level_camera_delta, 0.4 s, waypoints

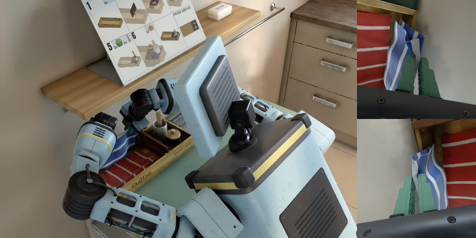R -234 905 1125, -37 86 34, 63 51 -59, 8. L -349 905 1004, -38 86 34, -64 -51 58, 8. Base. Camera 1052, -2 61 79, 100 4 0

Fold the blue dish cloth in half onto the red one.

R505512495498500498501 L505512496498500498501 B500500500
